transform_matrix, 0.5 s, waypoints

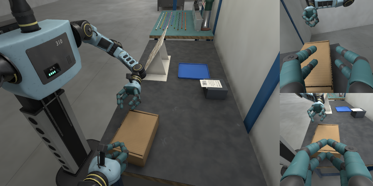R 461 -186 974, -10 90 -42, 99 11 0, 0, tips 19 -5 131, 19 8 131, -19 5 131, -19 -8 131. L 374 56 940, 4 -96 -26, -99 -1 -14, 43, tips 18 29 131, 19 -30 131, -19 -29 131, -19 30 131. Base. Camera 653 -423 1435, -31 72 -62, 94 35 -6
right matrix: -0.044 0.994 -0.095 0.461 0.421 0.105 0.901 -0.186 0.906 0.000 -0.423 0.974; gripper: 0.000; thumb: 0.019 -0.005 0.131; index: 0.019 0.008 0.131; middle: -0.019 0.005 0.131; ring: -0.019 -0.008 0.131
left matrix: -0.135 -0.990 0.042 0.374 -0.264 -0.005 -0.965 0.056 0.955 -0.141 -0.261 0.940; gripper: 0.043; thumb: 0.018 0.029 0.131; index: 0.019 -0.030 0.131; middle: -0.019 -0.029 0.131; ring: -0.019 0.030 0.131
base: 0.000 0.000 0.000

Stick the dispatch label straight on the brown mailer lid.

right matrix: -0.044 0.994 -0.095 0.461 0.420 0.105 0.901 -0.186 0.906 0.000 -0.423 0.974; gripper: 0.001; thumb: 0.019 -0.002 0.130; index: 0.019 0.004 0.129; middle: -0.019 0.000 0.129; ring: -0.019 -0.003 0.129
left matrix: -0.311 -0.885 0.347 0.397 -0.575 -0.116 -0.810 0.118 0.757 -0.452 -0.472 0.944; gripper: 0.028; thumb: 0.018 0.022 0.132; index: 0.019 -0.020 0.132; middle: -0.019 -0.020 0.131; ring: -0.019 0.020 0.132
